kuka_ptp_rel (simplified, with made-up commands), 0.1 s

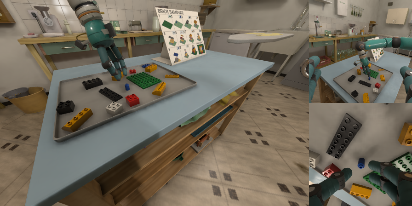R joints 90 53 -71 83 -86 102 -85, 487 -223 843, -32 -14 -94, 68 -72 -13, 26, tips 0 -22 146, 12 21 147, -12 21 147. L joints 21 52 30 141 -72 55 -104, 377 175 1136, 46 -89 -7, -89 -46 4, 126, tips 0 75 145, 12 -74 147, -12 -74 147. Torso joints 433. Base. Head -46 38. Camera 163 -62 982, 55 -57 -61, -72 -70 0

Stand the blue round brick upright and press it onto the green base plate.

R: GRIP(26.8)
